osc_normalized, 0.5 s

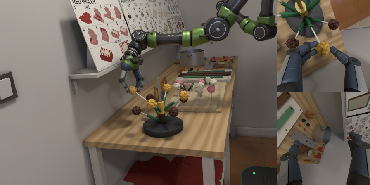R 458 -506 308, 68 -52 -52, 41 -31 86, 126, tips 0 -75 146, 12 74 147, -12 74 147. L 668 473 187, -10 28 -96, 51 84 19, 31, tips 0 24 145, 12 -23 146, -12 -24 146. Base. Camera 191 1496 507, 38 -88 -29, -92 -36 -12

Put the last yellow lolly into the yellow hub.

[0.000, 0.000, 0.000, 0.000, 0.000, 0.000, -1.00, 0.000, 0.000, 0.000, 0.000, 0.000, 0.000, 0.000, 0.000, 0.000, -0.018, 0.001, -0.026, 0.000, 0.000, 0.000, 0.75, 0.000, 0.000, 0.006, 0.000, 0.007, -0.003, 0.000, 0.007, -0.003, 0.000, 0.000, 0.000]
